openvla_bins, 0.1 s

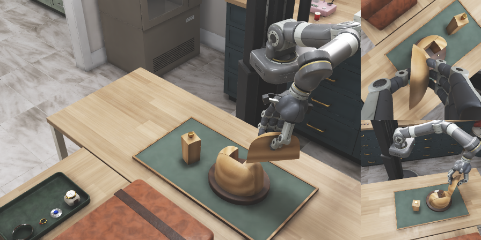R 295 57 1419, -31 76 57, -8 -62 78, 36, tips 0 -31 175, 30 20 178, 0 28 178, -30 27 178. Base. Camera 1198, -3 -78 -62

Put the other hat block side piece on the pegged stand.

128 120 136 129 140 137 36 128 128 128 128 128 128 128 128 128 128 128 128 128 128 128
